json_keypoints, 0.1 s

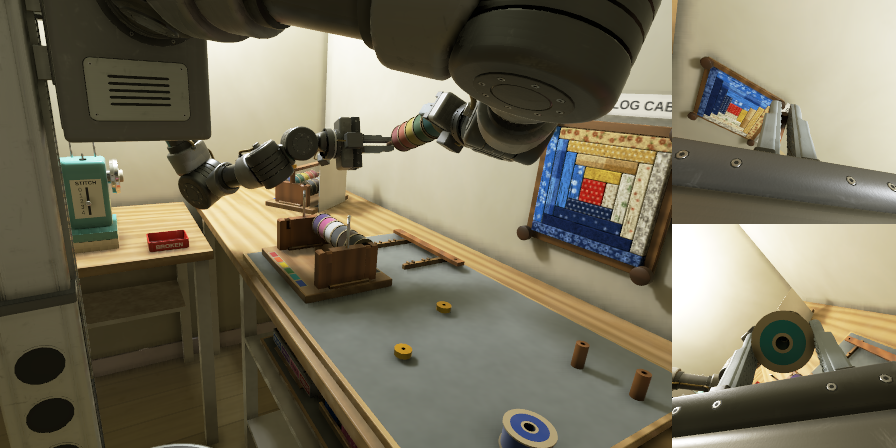R 532 -214 1162, 40 92 -2, 80 -36 -48, 56. L 580 -10 1091, 97 -25 0, 9 33 94, 9. Base. Camera -32 -771 1206, 51 80 -31, 85 -52 4
{"right": {"points": [483.6, -324.3, 1164.5, 501.5, -200.7, 1179.6, 562.0, -228.2, 1143.4]}, "left": {"points": [463.8, 20.1, 1090.9, 581.3, -5.0, 1104.1, 578.8, -14.3, 1077.2]}, "base": [0.0, 0.0, 0.000]}

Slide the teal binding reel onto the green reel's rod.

{"right": {"points": [488.4, -303.7, 1157.3, 510.3, -181.8, 1170.0, 562.9, -205.8, 1138.7]}, "left": {"points": [463.6, 20.2, 1091.2, 580.8, -6.1, 1100.7, 579.0, -12.9, 1081.5]}}
